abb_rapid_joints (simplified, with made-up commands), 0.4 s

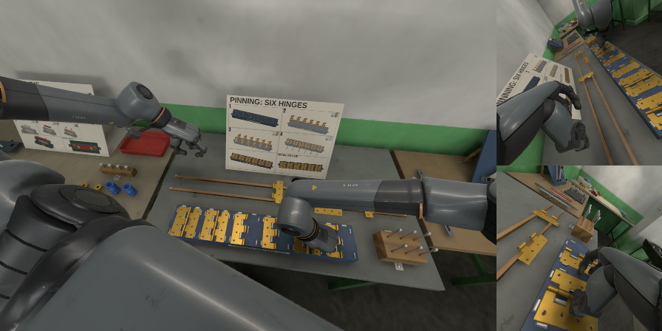R joints 77 30 -104 104 -115 96 -1, 361 -87 52, 9 3 -100, 16 -99 -1, 16, tips 17 24 107, 26 68 109, 6 45 63, -14 43 57. L joints 25 112 -65 107 -25 44 83, 400 380 180, -7 -1 -100, -47 88 2, 15, tips 17 -24 108, 26 -68 109, 6 -44 75, -13 -40 67. Torso joints 781. Base. Head 26 54. Camera 116 32 676, 53 26 -81, 44 -90 0
T_ROB_R: MoveAbsJ [76.9,29.9,-104.1,103.8,-115.1,95.9,-0.7], v10, fine, tool0;
T_ROB_R: g_MoveTo 16.0;
T_ROB_R: Set_thumb [17.3,23.7,106.9];
T_ROB_R: Set_index [25.8,67.6,109.4];
T_ROB_R: Set_middle [5.6,44.9,63.0];
T_ROB_R: Set_ring [-13.6,42.8,56.6];
T_ROB_L: MoveAbsJ [24.6,112.1,-65.1,106.9,-24.7,43.7,83.3], v10, fine, tool0;
T_ROB_L: g_MoveTo 15.1;
T_ROB_L: Set_thumb [16.9,-24.4,107.8];
T_ROB_L: Set_index [25.9,-68.0,109.3];
T_ROB_L: Set_middle [5.6,-43.9,74.6];
T_ROB_L: Set_ring [-13.1,-40.2,66.5];
Set_torso [780.7];
Set_base [0.0,0.0,0.0];
Set_head [25.8,53.9];

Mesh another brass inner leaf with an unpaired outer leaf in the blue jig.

T_ROB_R: MoveAbsJ [77.8,30.2,-103.5,104.3,-114.1,96.6,-1.0], v30, fine, tool0;
T_ROB_R: g_MoveTo 20.3;
T_ROB_R: Set_thumb [16.4,19.9,108.3];
T_ROB_R: Set_index [25.8,68.6,109.4];
T_ROB_R: Set_middle [5.6,44.9,62.9];
T_ROB_R: Set_ring [-13.4,42.8,56.5];
T_ROB_L: g_MoveTo 15.7;
T_ROB_L: Set_thumb [16.9,-23.7,108.6];
T_ROB_L: Set_index [25.8,-68.1,109.3];
T_ROB_L: Set_middle [5.6,-44.3,74.3];
T_ROB_L: Set_ring [-13.3,-40.2,66.6];
